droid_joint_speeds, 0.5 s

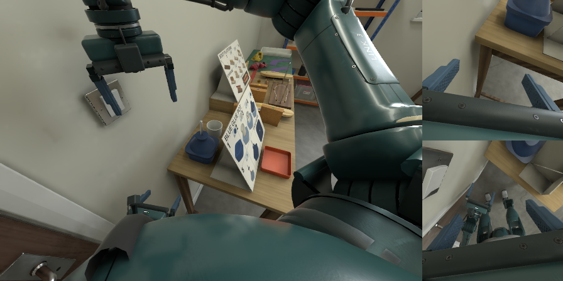R joints 120 19 -92 91 -62 98 -107, 415 -36 1264, 0 0 -100, 0 -100 0, 110. L joints -17 13 -29 122 7 -42 -6, 373 26 907, 69 -50 -52, -59 -80 -1, 110. Torso joints 500. Base. Head -27 46. Camera 101 -37 1429, 62 -32 -72, -45 -89 0

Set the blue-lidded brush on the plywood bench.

[0.03, 0.05, -0.21, 0.28, -0.37, -0.15, 0.40, 0.50, 0.00, 0.00, 0.00, 0.00, 0.00, 0.00, 0.00, 0.00, 0.000, 0.001, 0.000, 0.000, 0.00, 0.00]
